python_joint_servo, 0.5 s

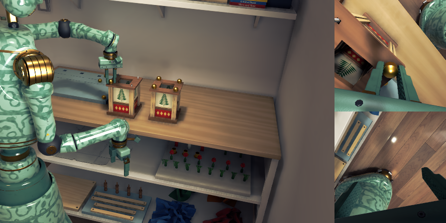R joints 6 -1 11 102 136 123 126, 371 -297 681, 0 0 -100, 0 -100 0, 110. L joints 98 11 -90 83 125 -109 1, 497 4 972, 0 0 -100, -96 30 0, 25. Torso joints 306. Base. Camera -242 -1365 1625, 56 68 -47, 79 -61 6
right.servo_j([0.102, -0.025, 0.198, 1.779, 2.382, 2.147, 2.196])
right.gripper.move(0.110)
left.servo_j([1.713, 0.185, -1.579, 1.457, 2.178, -1.899, 0.011])
left.gripper.move(0.025)
torso.move(0.306)
base.move(0.000, 0.000, 0.000)

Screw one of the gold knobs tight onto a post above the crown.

right.servo_j([0.102, -0.025, 0.198, 1.778, 2.382, 2.146, 2.196])
left.servo_j([1.575, 0.177, -1.390, 1.462, 2.132, -2.105, -0.991])
left.gripper.move(0.017)
